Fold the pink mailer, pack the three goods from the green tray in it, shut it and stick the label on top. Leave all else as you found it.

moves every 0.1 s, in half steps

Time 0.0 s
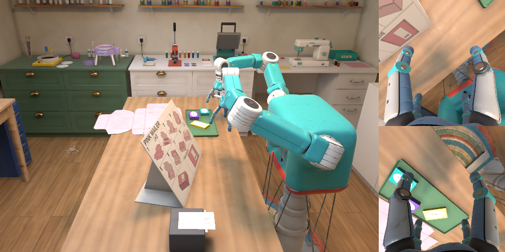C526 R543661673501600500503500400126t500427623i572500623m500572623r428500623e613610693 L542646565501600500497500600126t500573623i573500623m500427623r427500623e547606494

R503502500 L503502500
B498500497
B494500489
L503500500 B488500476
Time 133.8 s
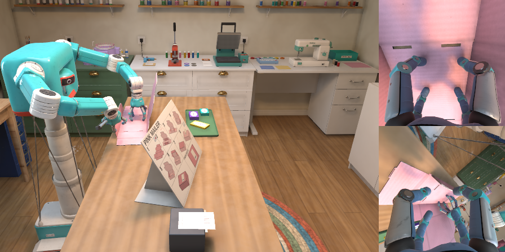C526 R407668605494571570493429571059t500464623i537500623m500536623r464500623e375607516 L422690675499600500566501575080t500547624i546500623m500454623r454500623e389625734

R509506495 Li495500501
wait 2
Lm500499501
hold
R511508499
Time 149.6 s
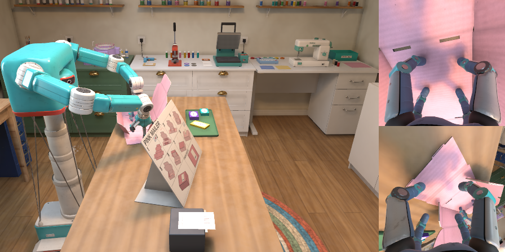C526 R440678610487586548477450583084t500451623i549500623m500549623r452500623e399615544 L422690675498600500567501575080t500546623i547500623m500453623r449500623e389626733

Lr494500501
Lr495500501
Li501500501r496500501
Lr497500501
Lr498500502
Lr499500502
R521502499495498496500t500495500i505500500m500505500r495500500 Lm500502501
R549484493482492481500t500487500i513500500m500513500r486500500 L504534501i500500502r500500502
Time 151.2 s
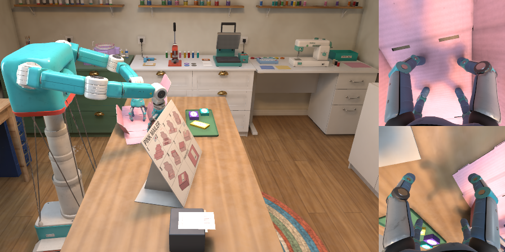C526 R465676607505599513457490590125t500430623i569500623m500569623r430500623e408610568 L422690675499600499567501575079t500546623i549500623m500454623r451500623e389626733

R562542473478492498500
R554544474477488500500 Li495500501r505500501
R545538475480488500500
R531520474487502500500 Li494500501r506500501
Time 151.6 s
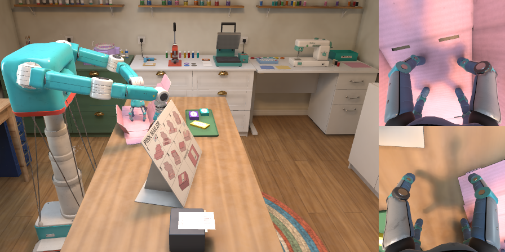C526 R464685612502600501438500578125t500430623i569500623m500569623r430500623e408615581 L422690675499600499567501575079t500546623i549500623m500454623r451500623e389626733

R520500472 Lr507500501
R513492474497522498500 Li493500501
R506492482498524499500 Lm500501500r508500501
R497494490500526500500 Li492500501
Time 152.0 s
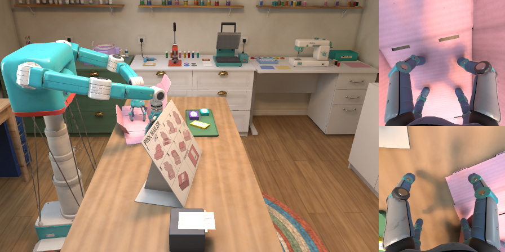C526 R458684613501600500443501582125t500430623i569500623m500569623r430500623e409613574 L422690675499600499567501575079t500546623i549500623m500454623r451500623e389626733

R492496494500528500500e494454421 Lr509500501
R490498500499528502500m500501500 Li491500501
R487498507499526502500 Lr510500501
R486500512497526500500 Li490500501
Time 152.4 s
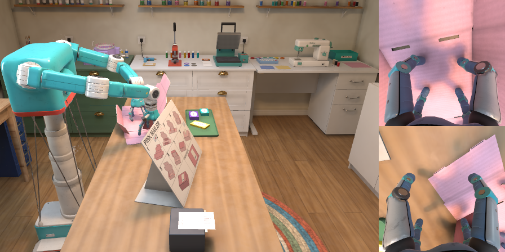C526 R452682614500600500456500590125t500430623i569500623m500569623r430500623e408609568 L422690675499600499567501575079t500546623i549500623m500454623r451500623e389626733

R485500516500526500500 Lr511500501
R483500522500524500500 Li489500501
R483502525499522502500 Lr512500501
R485504529499522502500m500502499
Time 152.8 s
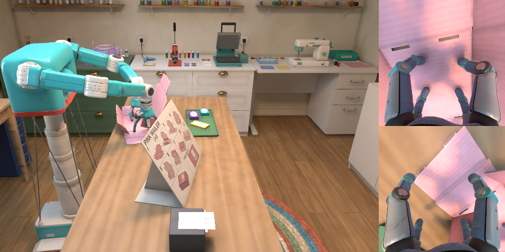C526 R444681618501600500475500597125t500430623i569500623m500568624r430500623e408608566 L422690675499600500567501575079t500546623i549500623m500454623r451500623e389626733

R488506531499522502500 Li488500501r513500501
R491506534502520501500m500503499 Li487500500
R495508532502520501500 Lr514500500
R500508526499514502500 Li486500500
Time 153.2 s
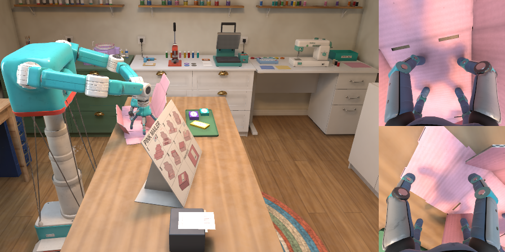C526 R440681623500600501489499599125t500430623i569500623m500568624r430500623e408608568 L422690675499600500567501575079t500546623i549500623m500454623r451500623e389626733

R506508518499508502500m500503499 Lm500499500
R510508513500506500500m500503499 Li485500500m500499500r515500500
R510508510500504500500 Lm500499500
Rm500503499 Lr516500500
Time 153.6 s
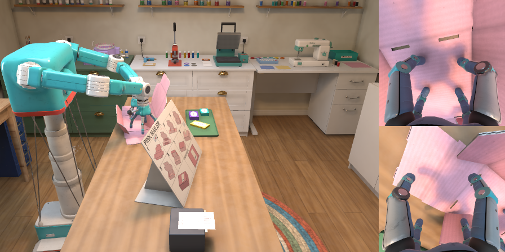C526 R439682626500600501497499600126t500430623i569500623m500569623r430500623e409608570 L422690675499600500567501575079t500546623i549500623m500454623r451500623e389626733

Li484500500
hold
Li483500499r517500499
hold
